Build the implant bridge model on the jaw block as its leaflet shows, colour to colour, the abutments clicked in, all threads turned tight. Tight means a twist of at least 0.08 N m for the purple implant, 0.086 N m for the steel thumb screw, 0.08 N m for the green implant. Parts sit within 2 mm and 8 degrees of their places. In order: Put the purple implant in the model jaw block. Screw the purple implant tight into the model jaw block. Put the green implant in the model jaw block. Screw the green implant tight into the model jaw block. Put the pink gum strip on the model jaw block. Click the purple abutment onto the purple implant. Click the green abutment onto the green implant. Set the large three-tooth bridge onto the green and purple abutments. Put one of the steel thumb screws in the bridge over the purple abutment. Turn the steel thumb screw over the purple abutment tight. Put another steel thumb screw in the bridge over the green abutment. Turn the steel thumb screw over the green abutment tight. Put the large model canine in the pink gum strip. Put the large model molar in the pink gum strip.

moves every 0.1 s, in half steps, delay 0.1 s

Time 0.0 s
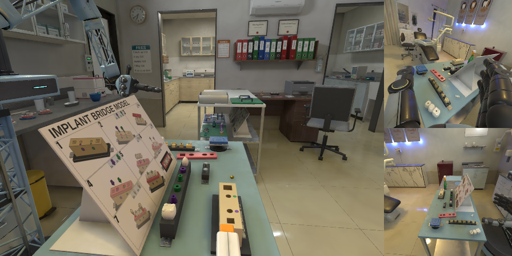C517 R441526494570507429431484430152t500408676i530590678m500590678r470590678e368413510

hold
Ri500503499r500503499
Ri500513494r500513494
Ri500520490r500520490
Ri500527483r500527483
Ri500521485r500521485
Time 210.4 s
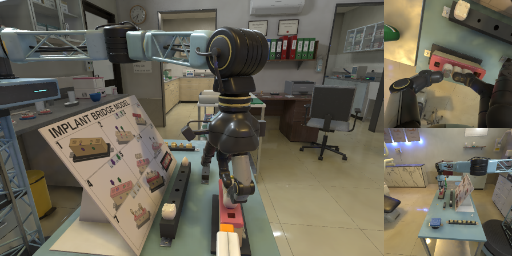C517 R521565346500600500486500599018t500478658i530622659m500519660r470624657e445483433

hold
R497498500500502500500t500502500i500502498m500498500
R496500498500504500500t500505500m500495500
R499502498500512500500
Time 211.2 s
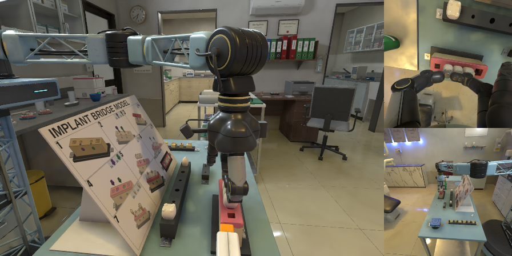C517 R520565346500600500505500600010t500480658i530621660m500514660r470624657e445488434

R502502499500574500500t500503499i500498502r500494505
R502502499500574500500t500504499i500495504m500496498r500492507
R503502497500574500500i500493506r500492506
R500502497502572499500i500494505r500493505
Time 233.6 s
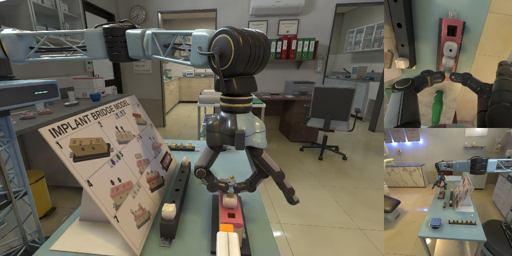C517 R521565346500600500599500488008t500482657i530615665m500513659r470613666e445482432

R497504500500572500500i500497502r500493504e501510502
R497504500500572500500
R497504500500572500500e500506503
R497502500500572500500i500498501r500498501
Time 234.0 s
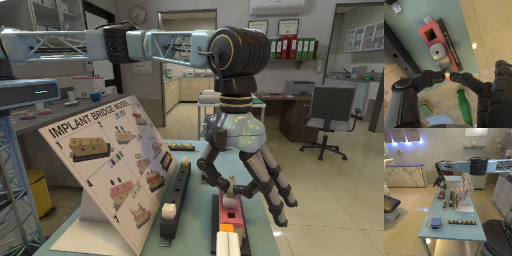C517 R521565345500600500578500438008t500482657i530611668m500514659r470605671e445483432

R497502500500572500500i500497501e500508503
R497504500502574499500i500497502
R497504500502574499500i500496502e498508504
R497504500500572500500t500501500i500495503
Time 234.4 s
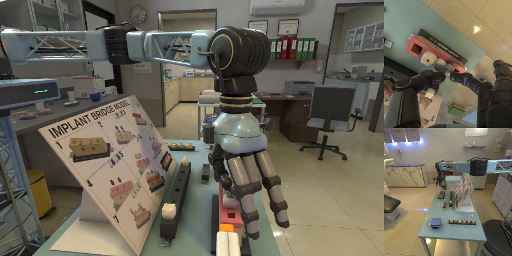C517 R521565345500600500534500406008t500482657i530608669m500514659r470603672e445484432

R497502500500572500500i500497502
R497502500500572500500i500498501
R496504501500572500500
R497504503500574500500e500512506
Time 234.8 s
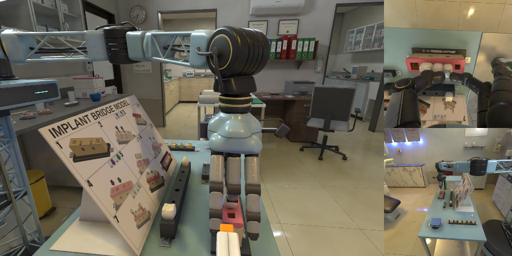C517 R521565345500600500480500402008t500482657i530604672m500513659r470603672e445484432

R498504501500574500500
R498504501500572500500
R498504501502572499500e500506503
R498504501500572500500
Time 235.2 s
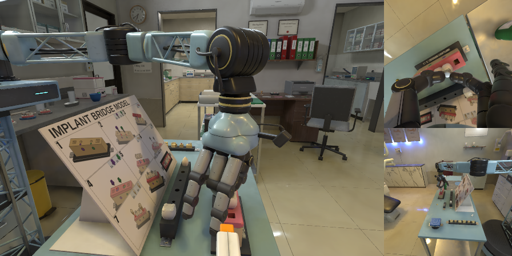C517 R520565345500600500431500427008t500482657i530603672m500513659r470603672e445484433

R498504501500572500500e500510506
R498504501500574500500
R498504501500574500500e500506503
R498504501500572500500
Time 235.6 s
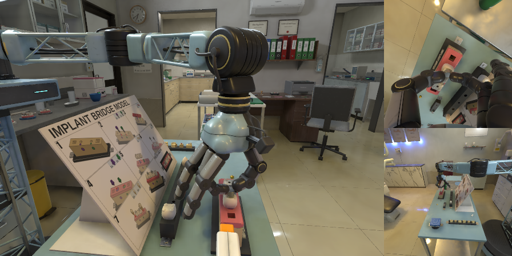C517 R520565346500600500403500474008t500482657i530603672m500513659r470603672e445485433

R498504501500572500500e501506502
R498504501500568500500
R498504501500542500500
hold
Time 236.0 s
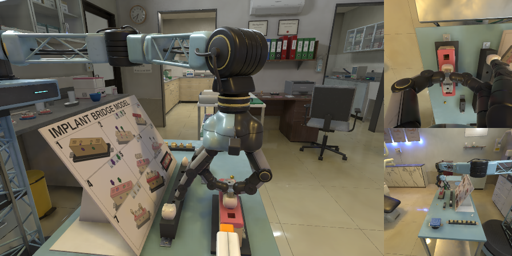C517 R520565346500600500404500527008t500482657i530603672m500513659r470603672e445486434

R500504500501502502500
hold
hold
R500500500500500500500
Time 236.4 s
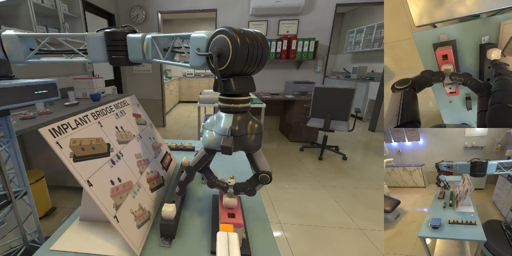C517 R520565346500600500406500534008t500482657i530603672m500513659r470603672e445486433

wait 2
Rt500503499m500497499
Rt500502499
R500502500500498500500t500501500m500499500
R497502500500494500500t500499500m500501500
R497502500500492500500
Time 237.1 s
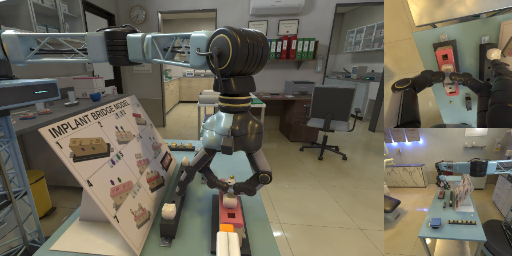C517 R520565346500600500406500533008t500482657i530603672m500513659r470603672e445486433

R499504498500490500500t500499500
R500502500500484500500t500498500m500502500
R500502500500476500500t500497500m500503500
R500500500500458500500t500496501m500503500
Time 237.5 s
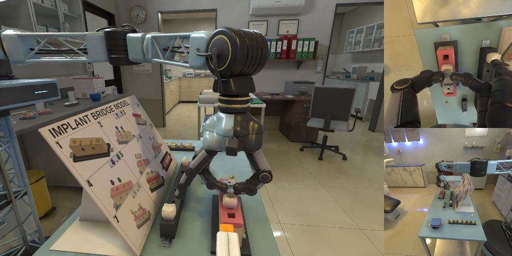C517 R520566346500600500403500523011t500480657i530603672m500515659r470603672e445485433

R499498498500440500500t500496500
R500498497500430500500t500499500i500505497m500502500r500505497
R500500497500428500500t500501500i500513492m500502500r500512492e500512500
R500500500500428500500i500515490r500514491
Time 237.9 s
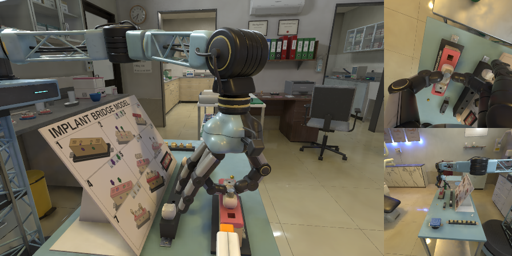C517 R520566346500600500402500478017t500477657i530606671m500517659r470606670e445483433

R500502500500428500500i500514490r500512492e498508504
R500498500500428500500i500509493m500501501r500509494
R502500499500428500500i500506495r500507495
R502500499500428500500e500496497
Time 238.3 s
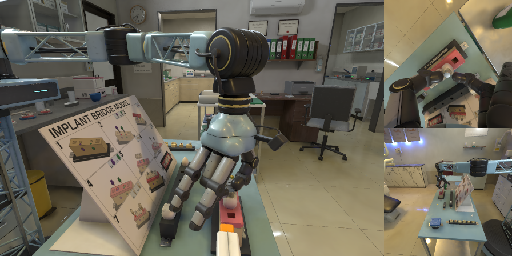C517 R520566345500600500428500431017t500478657i530623659m500519660r470622660e445485433

R499498498500430500500r500502498
R500498500500430500500i500501499e500498500
R503498500500428500500e498500501
R500502500500428500500r500503497
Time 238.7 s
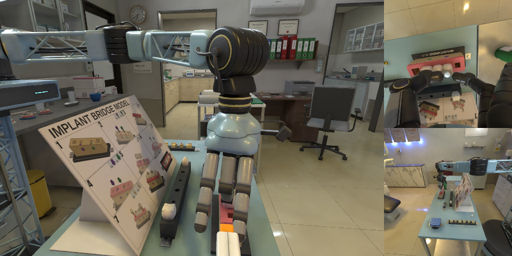C517 R520565345500600500474500403017t500479657i530624658m500519660r470622659e445483432

R500500500500428500500e500496500
R500498500500428500500i500502498
R501500502500428500500e500500500
R501500502500428500500
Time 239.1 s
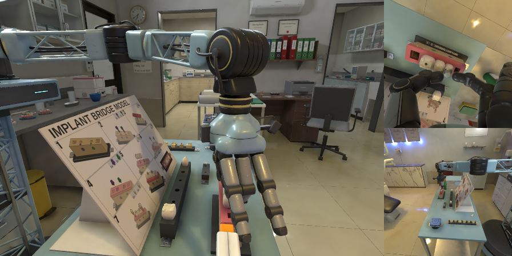C517 R521566345500600500528500404017t500479657i530623659m500519660r470622659e445483432

R500500500500428500500e498498501
R500498500500428500500
R500500500498428501500e500498500
R501500502498430501500e502502499
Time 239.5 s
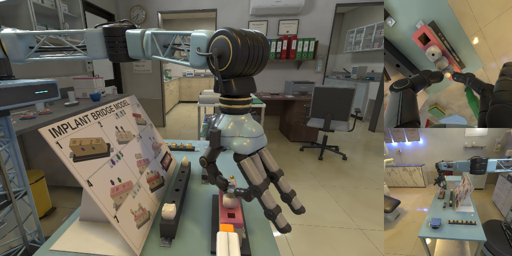C517 R521566345500600500574500433017t500479657i530623659m500519660r470622659e445482432

R500500503500430500500
R498500501500428500500e502496499
R498500501500428500500
R500500500500428500500e498496501
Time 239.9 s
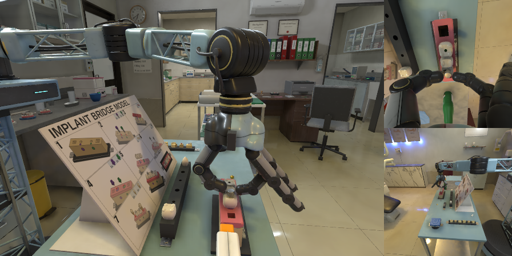C517 R521566346500600500598500480017t500479657i530623659m500519660r470622659e445481432

R500498500500428500500
R500498500500428500500e500502500
R500498500500428500500
R498502501498428501500
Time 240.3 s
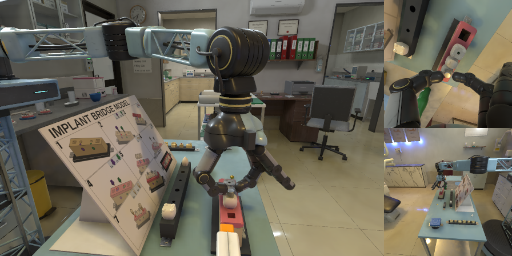C517 R521566346500600500594500534017t500479657i530623659m500519660r470622659e445481432

R500500500498432501500e498494501
R498500501500454500500
R500500500500482500500
hold
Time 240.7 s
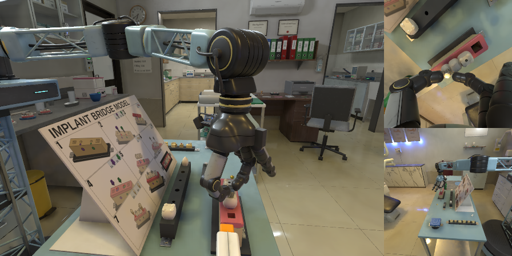C517 R521566346500600500572500569017t500479657i530623659m500519660r470622659e445479432

R500500500500500500500
hold
Rt500501501i500502498m500499500r500503497
R499498498500502500500t500504501m500495500
R499498498500504500500t500505501
R500500500500512500500t500505500m500495500r500503497
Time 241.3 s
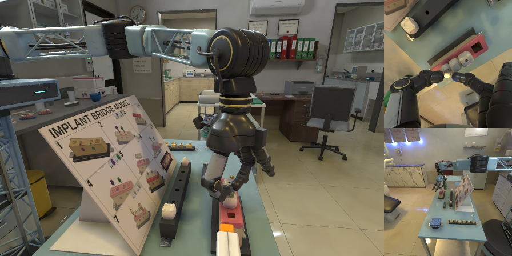C517 R521566346500600500572500569015t500480658i530622659m500518660r470622660e445479432

R500500500500520500500t500501500m500495500
R500500500500538500500t500500499m500498499r500503497e500510503
R500502500500560500500t500502498i500499500m500496497r500500499
R500504500500572500500i500496503r500497502e502508499
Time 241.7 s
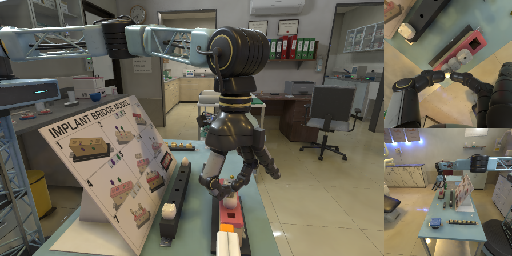C517 R521565346500600500583500556009t500482659i530622659m500514661r470621660e445480432

R500502497500574500500t500503499i500495504m500495498r500496503
R500500497500572500500i500497502r500498502e498506501
R500500497502572499500i500499501r500499500
R499502498502574499500e500506500
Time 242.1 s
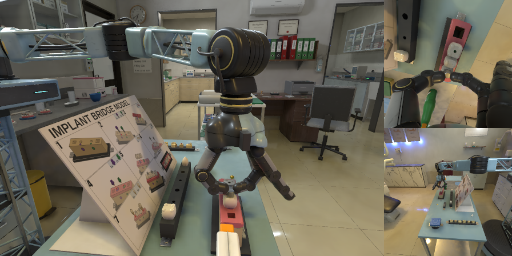C517 R521566346500600500600500505009t500482658i530612667m500514660r470612667e445481432

R499502498500574500500i500502499r500499501
R499502498500572500500r500494504e498506504
R499502498500572500500r500494504
R499502498500572500500r500500499e502508499
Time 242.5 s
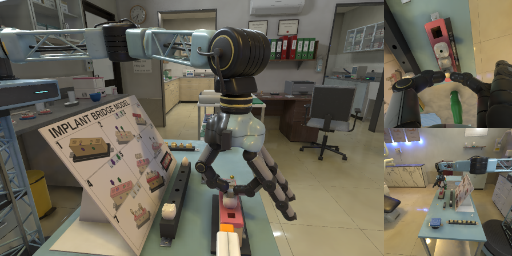C517 R521566346500600500588500452008t500482658i530612667m500514660r470612667e445482432

R499502498500572500500
R497502500500572500500i500499501r500509494e500510503
R496502498502574499500
R497502500502574499500
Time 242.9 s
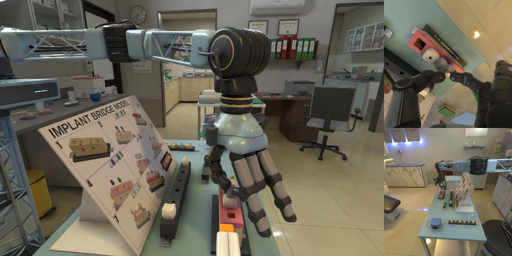C517 R521566345500600500550500413009t500482658i530613667m500514660r470606671e445483432

R496502498500572500500e498502504
R496502498500572500500
R497502500500574500500e498512507
R497502500500574500500
